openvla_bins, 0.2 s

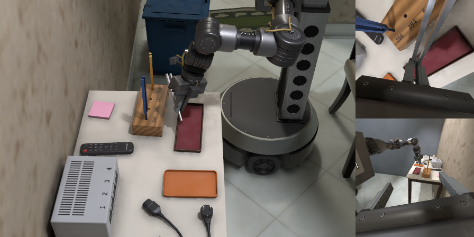R -24 -726 1914, 14 75 -65, -95 -7 -30, 110. L 4 -34 1524, -30 74 60, 82 -12 55, 6. Camera 1164, -1 -70 -71

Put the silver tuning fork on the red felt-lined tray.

128 128 128 128 128 128 255 129 130 127 123 135 128 0
